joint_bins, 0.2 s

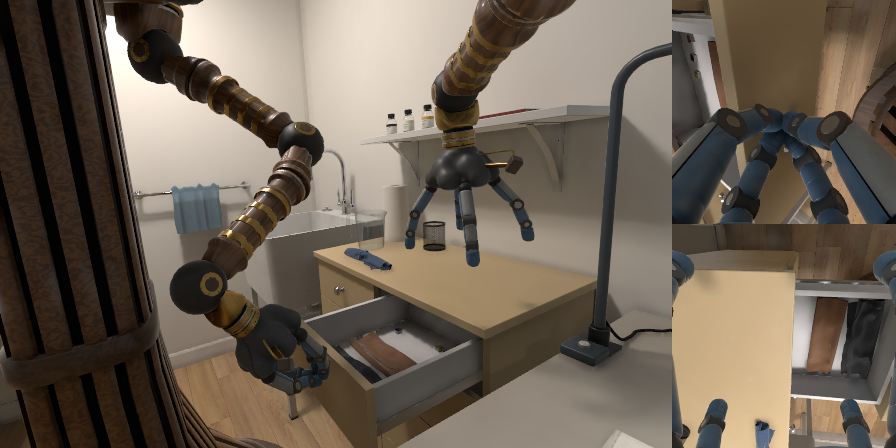R joints 71 81 -110 124 66 -76 -77, 547 -332 326, 10 0 -99, -70 71 -7, 195, tips 0 -110 178, 110 0 178, 0 110 178, -110 0 178. L joints -41 59 -123 89 -144 97 17, 231 -245 102, 63 0 -78, -55 -70 -45, 0, tips 0 9 180, 13 0 180, 0 -10 180, -12 -1 180. Torso joints 462. Base. Camera 0 -781 494, 48 86 -18, 86 -50 -7

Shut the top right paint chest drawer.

128 128 128 128 128 128 128 255 128 128 128 128 128 128 128 128 128 128 128 128 126 126 127 122 127 126 128 0 128 128 128 128 128 128 128 128 128 128 128 128 128 128 128 128
